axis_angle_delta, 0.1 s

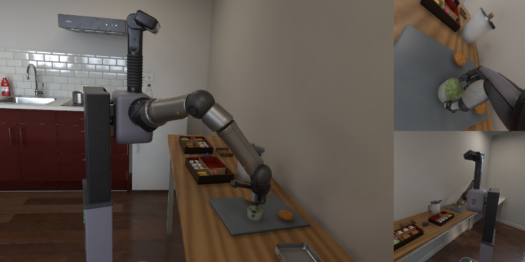R 408 -445 45, 0 0 -100, 70 72 0, 35, tips 13 6 105, 12 71 105, 5 37 59, -8 34 52. Base. Camera -185 -1180 557, 40 88 -25, 91 -40 7

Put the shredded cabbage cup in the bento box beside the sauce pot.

position: 0.0 0.0 0.4; gripper: 2.0; thumb: 0.0 0.3 0.0; index: 0.0 -0.4 0.0; middle: 0.0 0.0 0.1; ring: 0.0 0.0 -0.1
base: 0.0 0.0 0.0
